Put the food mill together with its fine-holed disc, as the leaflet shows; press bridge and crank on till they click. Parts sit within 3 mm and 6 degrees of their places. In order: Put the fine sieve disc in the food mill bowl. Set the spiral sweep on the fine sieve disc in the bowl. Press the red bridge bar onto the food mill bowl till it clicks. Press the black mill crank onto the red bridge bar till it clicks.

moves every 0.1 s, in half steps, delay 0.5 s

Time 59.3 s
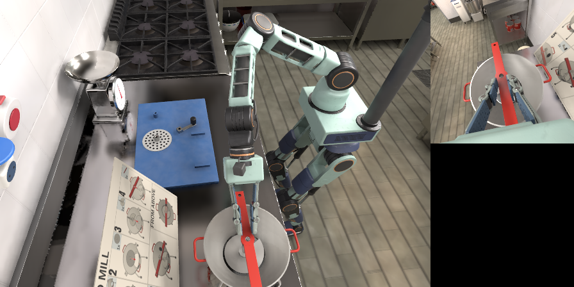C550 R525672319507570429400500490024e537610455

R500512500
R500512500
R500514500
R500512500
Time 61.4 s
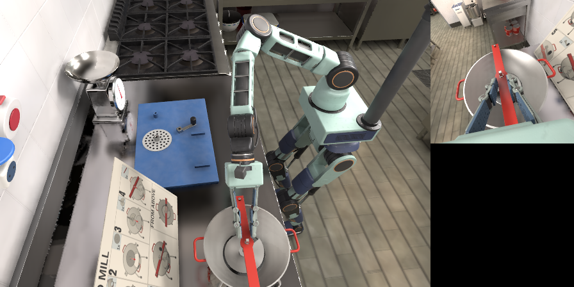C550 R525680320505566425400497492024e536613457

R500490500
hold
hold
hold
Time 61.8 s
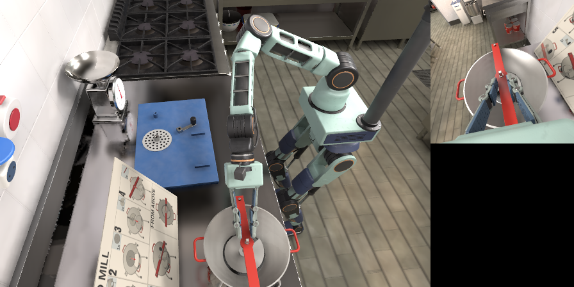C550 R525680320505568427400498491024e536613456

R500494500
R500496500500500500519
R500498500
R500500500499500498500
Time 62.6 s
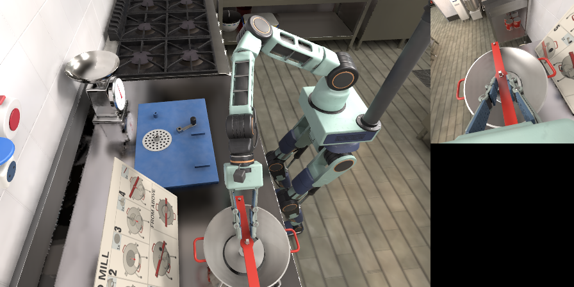C550 R525679320506571430400499490026e536612454

R500460500
R500452500
R500460500
R500474500
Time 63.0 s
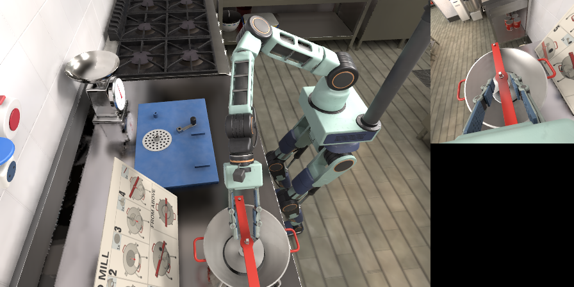C550 R525679320507570429400500491043e536612454

R500488500
R500496500
hold
hold
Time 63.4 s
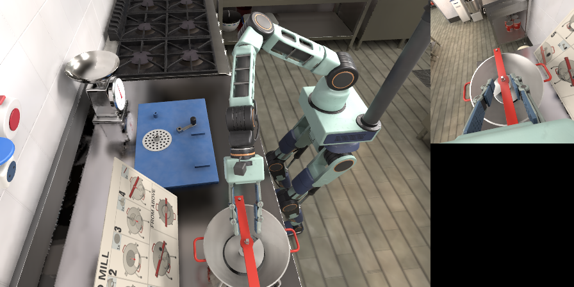C550 R525671320506570429400500491043e537609455

hold
hold
hold
R502502499
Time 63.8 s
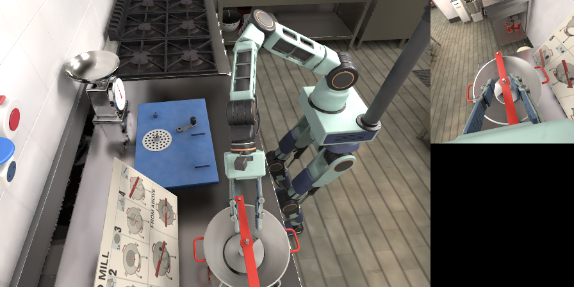C550 R525667320507570429400500491043e538608455

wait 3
R489502522500506500497
R477506548500512500500e514476541
R468510576500516500500
R461514591502520499500
R456514598502524499500
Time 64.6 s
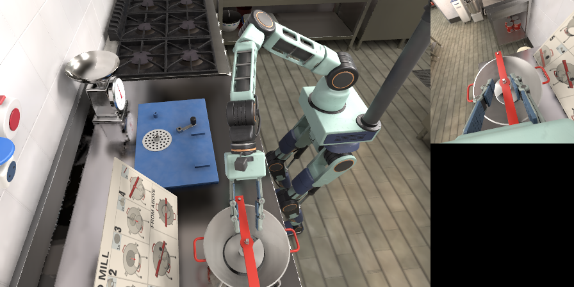C550 R525667320507570429400500490043e538608455

R456514601502524499500
R456514601502524499500
R456514601500524500500
R457516600501524502500e545470554
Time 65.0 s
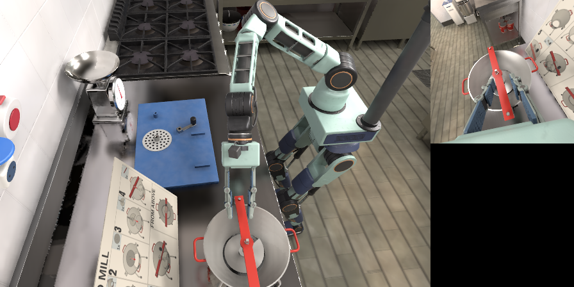C550 R520669332500570429400500500040e540604463

R456518601503524501500e543472548
R456520598502524499500e540480543
R456522598502524499500e537484540
R456526598502524499500e534486535
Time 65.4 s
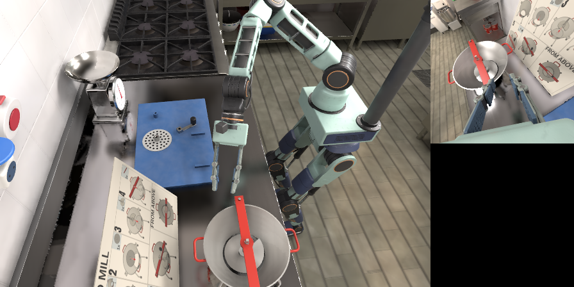C550 R510672354487571430402500519040e547598480

R456528598502524499500e533486530
R456530598502524499500
R458532597502524499500
R456534598503524501500
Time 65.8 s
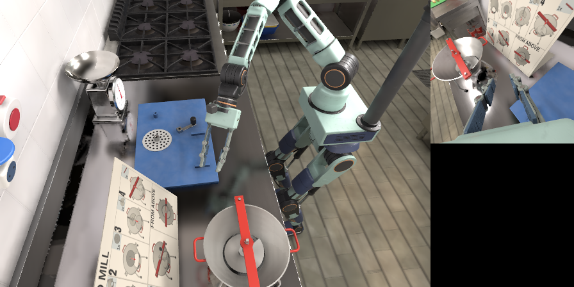C550 R500676376474571434407500536040e557593491

R458538597503524501500
R458538595502524499500
R458538597502524499500
R460536596502524499500
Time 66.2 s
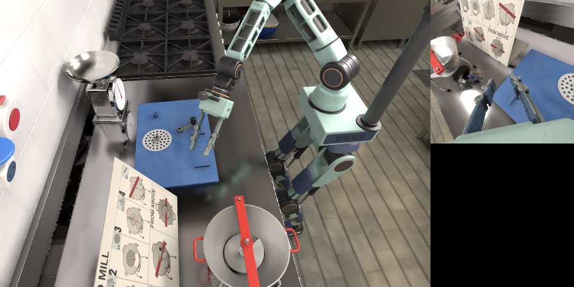C550 R491682397464572440415500552040e564591499

R458536597503524498500
R460532593503524498500
R462530589503522498500
R472520568504516499500
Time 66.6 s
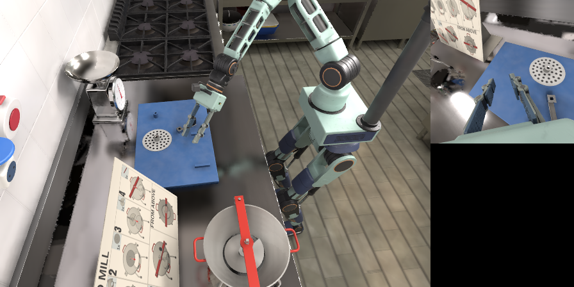C550 R482690418454572448425500567040e567590503

R478512549502512499500
R489504522502506499500
hold
hold
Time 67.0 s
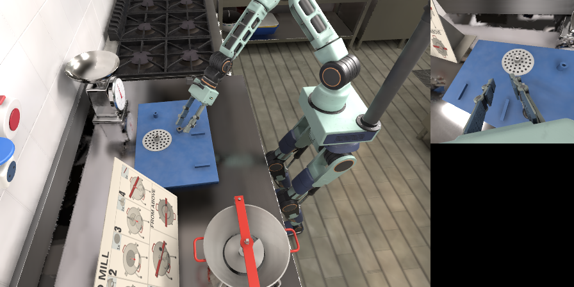C550 R473698439447574458438500579040e568592506

hold
R500518500
R497536499500502500500
R497542499
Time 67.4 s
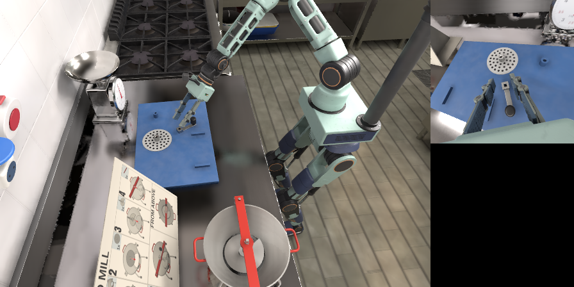C550 R469700448445575463444500583040e568594507

R497536499
R499530503
R500524500
R502514499
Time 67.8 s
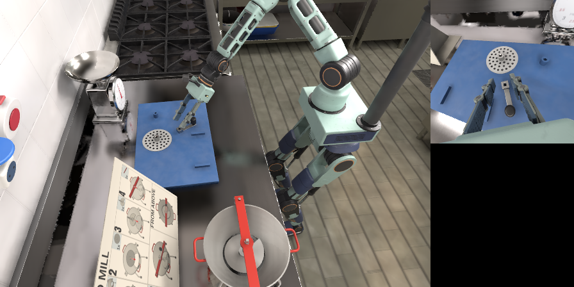C550 R469703448445575463444500583040e567593506

hold
hold
R500500500500500500460
hold
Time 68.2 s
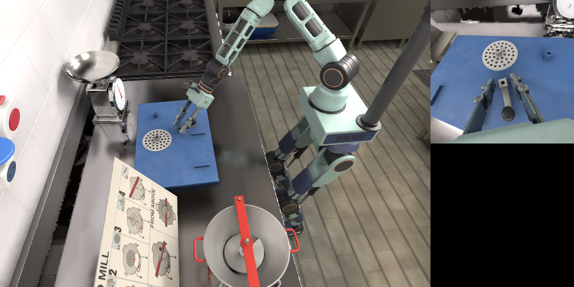C550 R468710448444575463445500583040e562595502

hold
hold
hold
hold
hold
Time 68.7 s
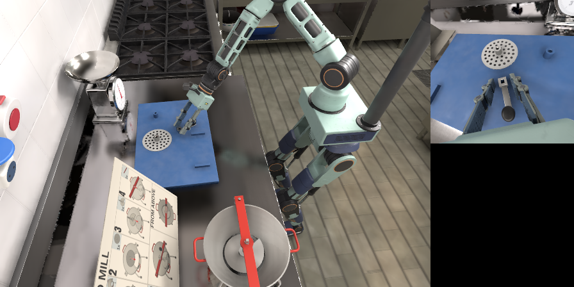C550 R468711448444575463445500583040e560595500

hold
R500498500
R500486500
R500472500
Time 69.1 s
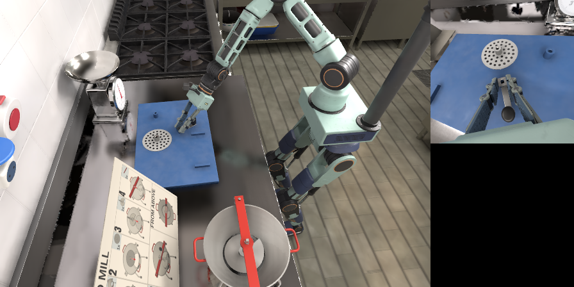C550 R468712448444575463445500583021e560595500

R500468500
R500474500
R500484500
R500494500
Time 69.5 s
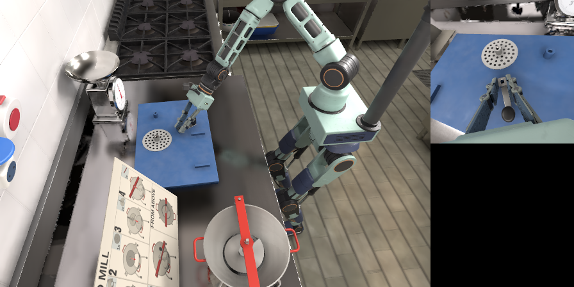C550 R468711448444575463445500583021e560595500

hold
hold
R510494479500494500500
R520486455500490500500
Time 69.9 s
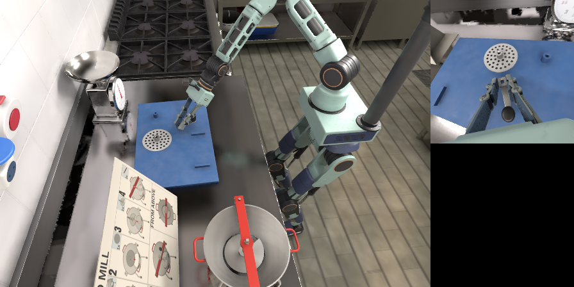C550 R468706448444575463445500583021e564593503

R530478431500484500500
R535470413500480500500e503484483
R538464408500478500500
R540460404500476500500
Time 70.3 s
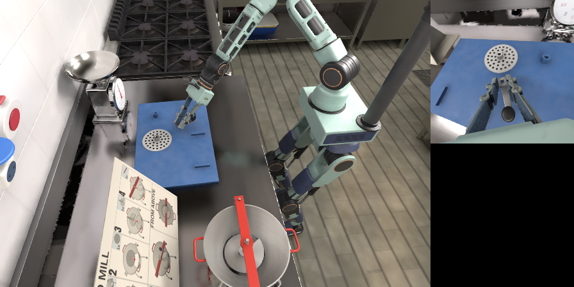C550 R468705448444575463445500583021e564594504

R540460404500476500500
R540460407497478499500
R540460407497478499500
R538460408500476500500
